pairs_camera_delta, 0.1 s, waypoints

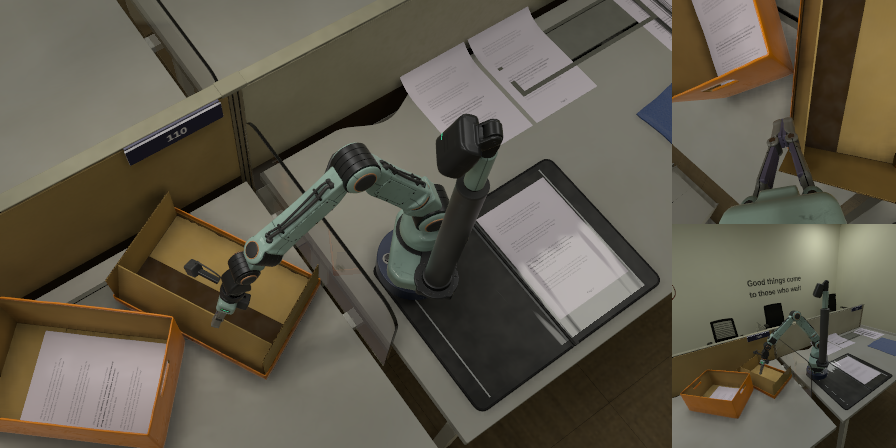R -231 186 1468, -35 54 76, 13 -78 62, 0. Camera 1586, 3 -44 -90

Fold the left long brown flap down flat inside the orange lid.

position x=+3 y=+18 z=+64 rotation rx=+0.0 ry=-0.1 rz=+0.1
